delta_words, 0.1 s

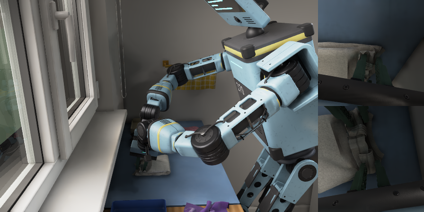R -91 623 1220, -20 96 -21, -98 -19 7, 20. L -94 621 1121, -20 94 28, -97 -22 4, 20. Base. Camera 1416, -1 30 95, 100 3 0

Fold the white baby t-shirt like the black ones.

R left 15 up 4 tipnear 1 cw 1 tipleft 7 L left 15 up 2 near 1 ccw 1 tipleft 7
